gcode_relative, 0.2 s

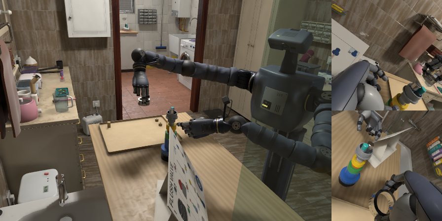R 649 -368 262, 1 0 -100, 42 91 0, 51, tips 15 12 124, 24 77 125, 7 77 125, -10 43 56, -21 41 51. L 600 -108 235, -5 -95 -31, -100 5 0, 38, tips 15 -11 124, 15 -83 125, 6 -44 74, -10 -40 66, -21 -39 60. Base. Camera 1275 635 727, -55 -73 -40, -81 59 4

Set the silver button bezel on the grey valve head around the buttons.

T1 G91 G1 X-8.4 Y26.3 Z14.3 A-0.2 B0.3 C13.0 S35.9
T2 G91 G1 X0.8 Y-14.1 Z-1.9 A-0.2 B0.1 C0.1 S37.6
